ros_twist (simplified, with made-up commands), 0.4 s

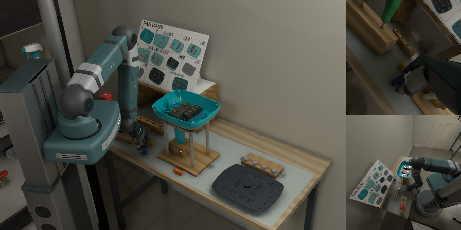R 145 366 38, 0 0 -100, 27 96 0, 18, tips 15 24 125, 15 71 125, 6 44 75. Base. Camera 659 -1098 1194, -20 82 -54, 98 19 -7

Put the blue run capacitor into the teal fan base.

twist: {linear: {x: -0.001, y: 0.001, z: -0.008}, angular: {x: -0.01, y: 0.00, z: 0.00}}
gripper: {position: 0.009}
thumb: {thumb_x: 0.000, thumb_y: 0.013, thumb_z: 0.000}
index: {index_x: 0.001, index_y: -0.009, index_z: 0.000}
middle: {middle_x: 0.000, middle_y: 0.000, middle_z: 0.000}
cmd_vel: {linear: {x: 0.000, y: 0.000}, angular: {z: 0.000}}
